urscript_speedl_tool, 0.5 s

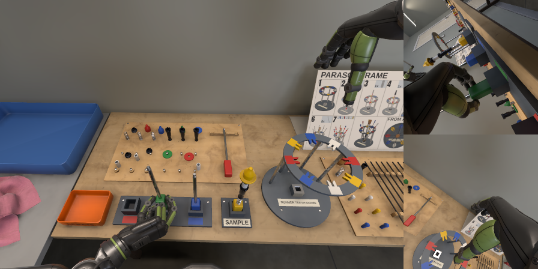R 252 207 324, 0 100 0, 0 0 100, 96, tips 15 -12 123, 21 106 124, 4 106 125, -13 107 122, -28 104 102. L -119 540 222, 7 18 98, -100 0 7, 27, tips 14 -26 124, 23 -68 125, 6 -68 125, -10 -42 58, -22 -41 52. Base. Head 0 49. Camera 619, 0 75 66, 100 0 0

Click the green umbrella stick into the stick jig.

speedl(in_tool([0.000, 0.000, 0.000, 0.00, 0.00, 0.00]), a=5) # right
rq_move(0) # right
set_thumb([0.000, 0.000, 0.000]) # right
set_index([0.000, 0.000, 0.000]) # right
set_middle([0.000, 0.000, 0.000]) # right
set_ring([0.000, 0.000, 0.000]) # right
set_little([0.000, 0.000, 0.000]) # right
speedl(in_tool([-0.040, -0.002, -0.002, 0.00, 0.00, 0.00]), a=5) # left
rq_move(210) # left
set_thumb([0.000, -0.008, 0.002]) # left
set_index([0.002, 0.013, 0.000]) # left
set_middle([0.002, 0.016, 0.000]) # left
set_ring([0.000, 0.002, 0.016]) # left
set_little([0.000, 0.000, 0.014]) # left
set_base([0.000, 0.000, 0.000])
set_head([0.00, 0.00])
